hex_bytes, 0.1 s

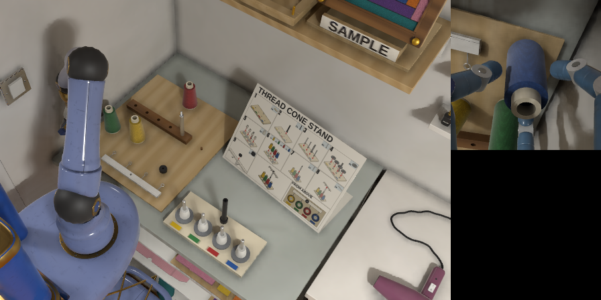R -414 1347 1046, 0 100 1, -63 -1 78, 55, tips 0 -35 146, 31 18 146, -31 18 147. Base. Camera 1439, 3 80 59, 100 -4 0

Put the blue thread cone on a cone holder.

8018038098008008009C0800800800800800800800800800800800800
